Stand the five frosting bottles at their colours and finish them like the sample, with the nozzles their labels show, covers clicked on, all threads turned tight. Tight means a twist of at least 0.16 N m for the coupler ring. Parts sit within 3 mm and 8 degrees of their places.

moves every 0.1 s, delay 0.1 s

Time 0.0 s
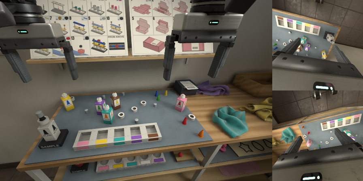C532 R537531312500600500401500487110e599489277 L447534317500600500401500487110e403492261

hold
B500500495
B500500484
B500500476
R501500500 B500500480
R500500500 B504500494
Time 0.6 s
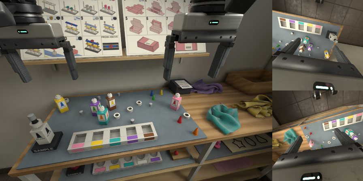C532 R537531312500600500401500487110e599489277 L447534317500600500401500487110e402492261

B515500507
B529500515
B536501518
B531501515
B517500508
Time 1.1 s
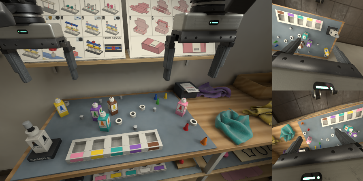C532 R537531312500600500401500487110e599489274 L446535317500600500401500487110e403492259

hold
hold
hold
hold
hold
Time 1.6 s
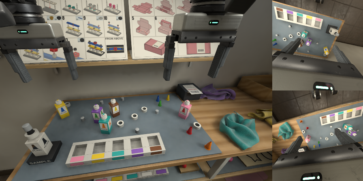C532 R537531312500600500401500487110e599489277 L447534317500600500401500487110e403492261

hold
R493502505501499501500 L493503503501495499500
R483508512502497502491 L485509508502489497491
R472522520504495503500 L476524512504477493500
R465535526507492504488 L471537516506465489483
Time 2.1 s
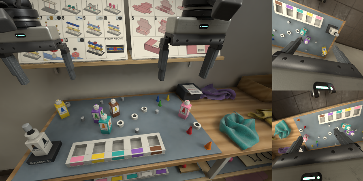C532 R532533315498600502401498484101e597489279 L442537319503600503403504475101e400494260

R462541529509490505500e480508522 L469541517506458486500e471524482
R461542530510490506491e479510522 L470540516504456484492e474524481
R460543530511489506500e478513522 L472538515502455482500e477525482
R460543531512488506491 L473537516500455480492e480526483
R460542531513488505500 L473536516499457478500e482530486
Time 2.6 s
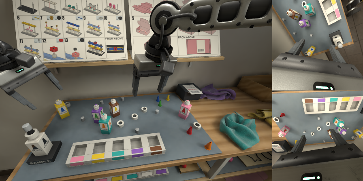C532 R509558333485597520407493463075e583496293 L425561329525594522464530412077e384510249

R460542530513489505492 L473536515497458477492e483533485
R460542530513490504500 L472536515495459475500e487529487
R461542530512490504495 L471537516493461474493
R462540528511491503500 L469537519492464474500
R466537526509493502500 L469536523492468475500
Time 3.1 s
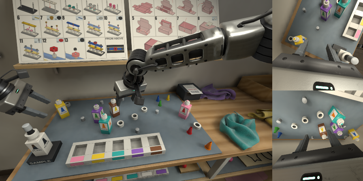C532 R488580348474590536416498445062e566508304 L409581338544581539547517413062e378525245

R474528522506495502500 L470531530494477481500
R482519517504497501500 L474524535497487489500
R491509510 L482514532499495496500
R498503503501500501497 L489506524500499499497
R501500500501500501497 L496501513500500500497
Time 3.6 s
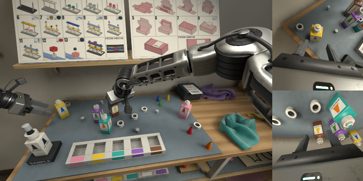C532 R479589356470587540419500441059e558515307 L397592353550574545568499427061e385534260

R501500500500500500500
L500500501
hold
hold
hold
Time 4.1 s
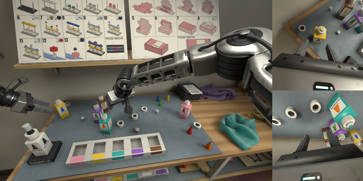C532 R480589356470587540419500441059e558516307 L397593354549574545568499427059e385534261

R501488496498502500500
R500478491495506500500
R495479484488515499500
R489487478480523498500
R486493476478527496500
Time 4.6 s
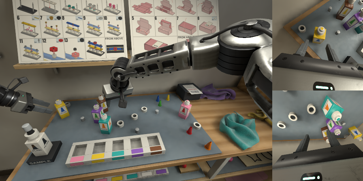C532 R477581349479593530409492460059e553512306 L397592354549574545568500426059e385534261

R486496476479528494500
R485498476481528493500
R485500477483526493500
R488505482488519494500
R492508489493511496500
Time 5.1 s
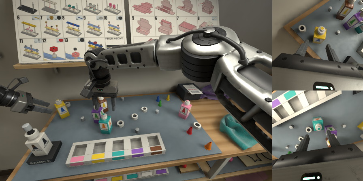C532 R470581338497600504400497506059e537515304 L397593354549574545568500427059e386534261

R496507495497505498500
hold
hold
hold
R501515501
R501530501e499511502
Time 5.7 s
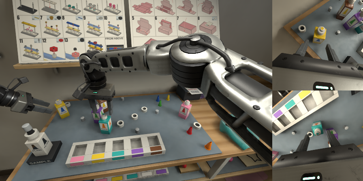C532 R469583336500600500401500513059e532519303 L397592354549574545568500426059e385534261

R501535500 L500500500
R500530500501500500500
R500520500
R500510500
R500504500
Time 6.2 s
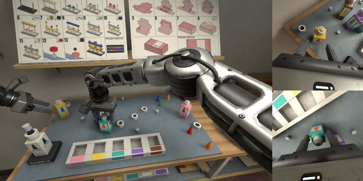C532 R469598336500600501401500513059e531525304 L397592354549574545568500426059e385534261

R500502500500500500480
R500501500
hold
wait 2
R500499500500500500497
R500496500
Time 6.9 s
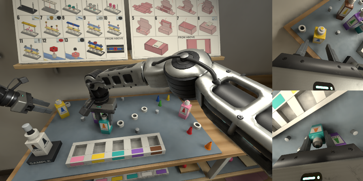C532 R469599336500600501401500513041e531525304 L397592354549574545568500426059e385534261

R500486500
R501476498
R509469489502496502500
R517469478504492504500
R524480469506489505500
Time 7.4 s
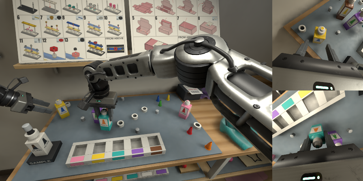C532 R473587331497600504400497507041e540514304 L397593354549574545568500426059e386534261

R527494463507488505500e544470497
R528501462507488505500e539475494
R525504465506489504500e531481493
R518509475503493502500e518491496
R510512486501496501500
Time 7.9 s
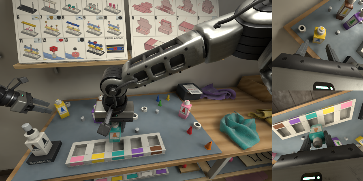C532 R485586314487598514401489488041e556503302 L397592354549574545568500426059e385534261

R504509494
hold
hold
hold
R500504500
R500507500
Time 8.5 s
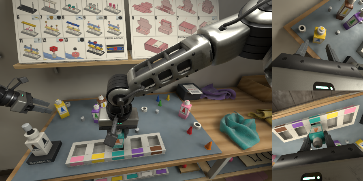C532 R487589312487598514402489486041e558503302 L397592354549574545568500426059e385534261

R503505497
R505502495 L498500499
R503502497 L490498490
R500505499499501498500 L482495480501501501500
R498508501495500495500 L484488469502503503500e484489469
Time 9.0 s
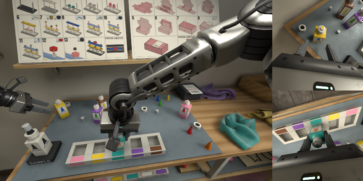C532 R488592311486598514402488486041e558504303 L394592351549574545568500426059e383534257

R497510503492500492500 L495484464504507506500
R496511504491500491500 L519484474509518516500
R496510504492500492500 L540487489515530526500
R498507503495500496500 L548488499517537530500
R499503501498500499512 L545490500516538530500
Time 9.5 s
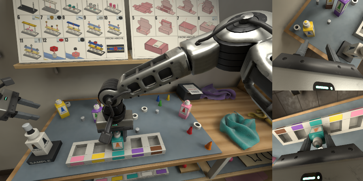C532 R486597313500600501401500487041e551511305 L402584339541580544535530411059e378527245

L541491500514539530500e507483512
R500500500 L538492500512539530500
L538492500510540529500
R500498501 L538492500509541529500
R500486501 L539491500508542528500
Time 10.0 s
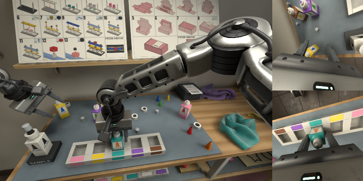C532 R486597313500600500401500487053e551511305 L424580339524589539447546429059e383519254

R502471500 L540490500506542528500e522480527
R512459500500503500500 L544491500504542527500e528477530
R526456500500507500496 L547495502502541526500
R544473501500510500500e544479488 L545507506500532520500
R558495501500513500497e552488488 L538520511500521513500
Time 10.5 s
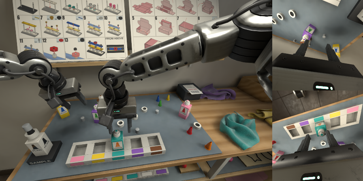C532 R492581313500600500400500492049e559503302 L445576340508593536401512490059e395510266

R563508501500515500500e556497487 L523526512500511506500
R564513501500516500496e555503485 L508524509
R563515501499517499500 L501515505
R563515500499518499497e558522481
R563515501500518500500e562534476
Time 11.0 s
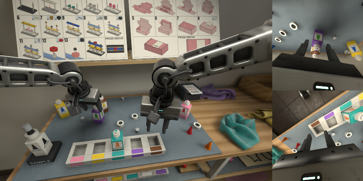C532 R528585314500600500403500523039e596505292 L456587345503594534401500510059e405513277

R564515501500517500497e559541470
R564515501500516499500e552540464
R563515501500516499500e543537460
R561514501500514499500
R556514502500511499500
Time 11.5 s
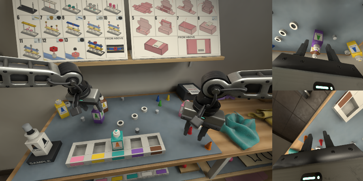C532 R562593314499600500415499552036e623525272 L455586345503594534400500510059e405513277

R541515502500508499500
R525516501500505499497
R511510501
hold
hold
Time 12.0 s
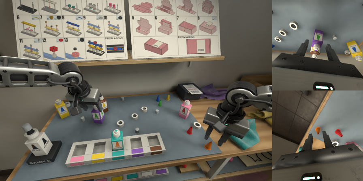C532 R578600314500600500421500561033e627530263 L455586345503594534400500510059e405513277

R500500500
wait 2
L500513508500501500500
L501526515500502500500
R500500501 L501530517
L502526516500501500500
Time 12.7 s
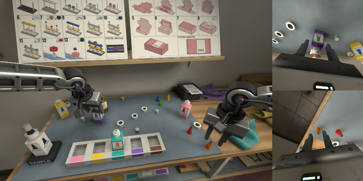C532 R578600314500600500421500561033e627530263 L456595350504594534401500511059e408518281

L501517510
L501508505
L501503502
L501502501500500500480
hold
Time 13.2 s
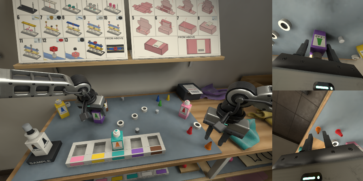C532 R578600314500600500421500561033e627530264 L456600353504594534401500512057e410522284

L499500500
hold
L500499500
L500498500500500500497
L500495500
L502484496
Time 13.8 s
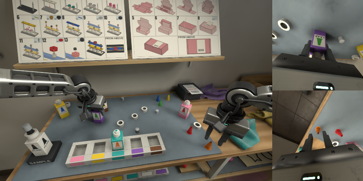C532 R578600314500600500421500561033e627530263 L456600353504594534401500512041e410521283

L506472491501499501500
L519465482502497502500e506472495
L534464473502495502500
L543466468503494503500
L545469467504494503500
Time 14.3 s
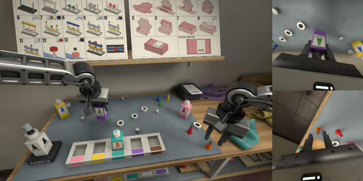C532 R578600314500600500421500561033e627530264 L469582342499593537400496505041e415508281

L545470467504493503500
L545470466504492503500
L547471466504493503500e544471497
L546476467504493503500
L543496469504494503500
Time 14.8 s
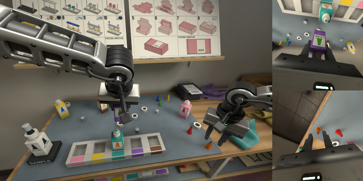C532 R578600314500600500421500561033e627530264 L492568325489589544401491493041e431495281

L536519473503495502500
L522540484502497501500
L508551494501498500500
L501546499
L500532500
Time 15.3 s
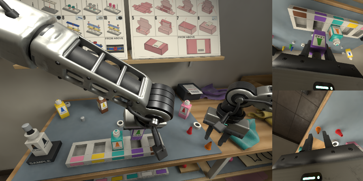C532 R578600314500600500421500561033e627530263 L504586316483587546402488485041e453499286

L500516500
hold
hold
hold
hold
L500503500
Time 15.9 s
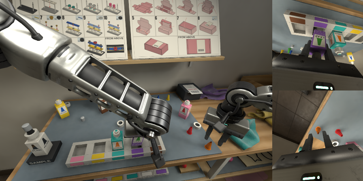C532 R578600314500600500421500561033e627530264 L504591316483587546402489486041e454502287

R500502500 L501506499501500500500e506500500
R499515500e499506504 L503505497
R499527500 L505503495
R499526500 L503503496
R499516501 L501505498498500499500
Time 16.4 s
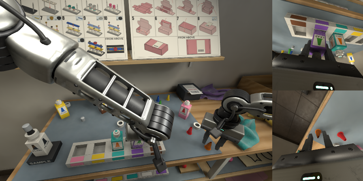C532 R578609314500600500421500561033e626533266 L505593315483586547402489485041e457502287

R500508500 L499508500495501495500
R501504499500500501482 L497510503491501492500
R500501500 L496511504490500491500
R500500500500500500500 L497511503492500492500
L498507502495500495500
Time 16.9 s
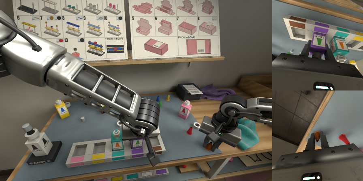C532 R578611314500600500421500561018e626533266 L504598316493593537401498486041e449506289

R500499500500500500496 L499503501498500499512
R500498500 L500500501500500500500
R499495500
R492487500500499500500
R482479500500497500500 L500498500
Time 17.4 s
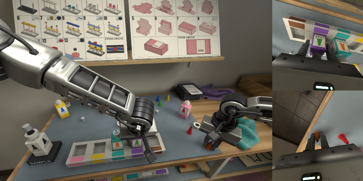C532 R576608315500600500420499560018e626533266 L504599317495594534401500487053e446508290

R465475499500494500500 L500486500
R449474499500492500500 L498471500
R442474499500490500500 L490457502500498499500
R440474499499488500500 L479450505500495497500
R440474499500487500500 L464459510501487491500
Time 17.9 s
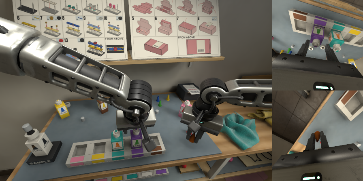C532 R554595314500600500413500549018e618527279 L501585317496594535401501484053e441502287

R440474499500487500500e456479536 L450473514502479486500e441491476
R440474499500487500500e453479531 L442484516501474482500e437500473
R440474499500487501500e450481527 L442490516501472480503
R440474499500487501500e449484523 L442493516500470479500
R440474500500487501500e447485518 L442493515498468478500
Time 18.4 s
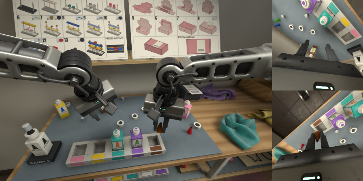C532 R521581314500600500403500526018e594516298 L473572325509592537422530446056e411499274

R440475499500488500500 L443494515497467476500
R441479499500489500500 L443495516496467475500
R446494499500491501500 L443496515494468475500
R455511499500493501500 L443499515493468475503e474523469
R475523500 L444505513492469475500e480522473
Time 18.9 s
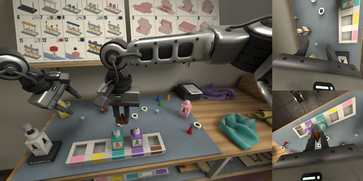C532 R490572313500600500400500506018e564511305 L442569333527587541486546412058e386512255

R492525500 L445511511491471476500e485521478
R500516500 L446519508490473477500
R501506500 L447524507490474477500
L448529506490476478500
L450532509490479481500
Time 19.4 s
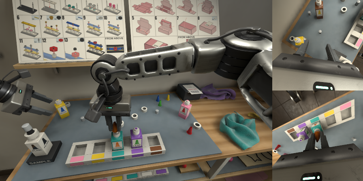C532 R486580313500600500400500504018e557515307 L409580339544578544554516418059e378527243

L460531520492485486500
L472526531495490491500
L488517533498495496500
L500508529
L504502517
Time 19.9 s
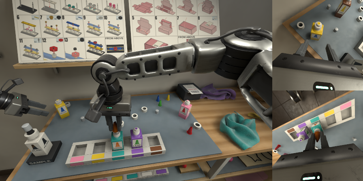C532 R486580313500600500400500504018e557515307 L396592351549575546569500427059e382533255

L502500506
L500499501500500500500
hold
hold
R501503501 L510508509
